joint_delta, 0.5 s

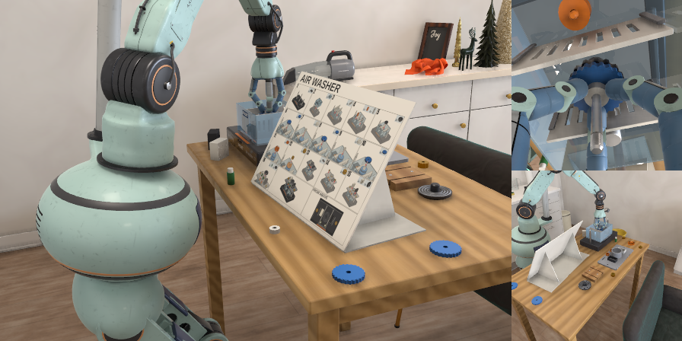R joints -43 29 99 -8 47 93, 357 351 127, 0 0 -100, 72 -70 0, 19, tips 0 -17 145, 15 9 145, -15 9 145. Torso joints 259. Base. Camera -146 -1126 496, 28 90 -34, 95 -31 -4

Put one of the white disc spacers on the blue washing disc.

R500500500500500500511t500494500i506503500m494503500
